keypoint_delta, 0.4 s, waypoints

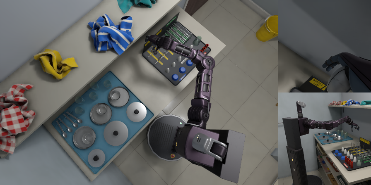R 81 1047 574, -13 99 8, -61 -14 78, 62, tips 13 2 104, 20 77 105, 5 77 105, -8 34 56, -18 33 50. Base. Camera 1290, 0 98 21, 100 0 0

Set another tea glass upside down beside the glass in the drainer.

R409557451429476447440482444t500500500i500501500r500500500l500500499 B500500500
